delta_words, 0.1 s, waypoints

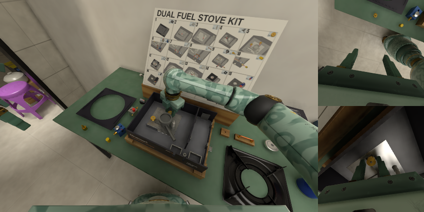R 58 467 351, 0 100 0, 66 0 -76, 32. L -434 289 182, 0 100 0, 94 0 -34, 70. Base. Head 0 50. Camera 544, 0 76 64, 100 0 0

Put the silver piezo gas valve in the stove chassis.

R up 36 tipaway 0 L right 0 B500500500 E501501
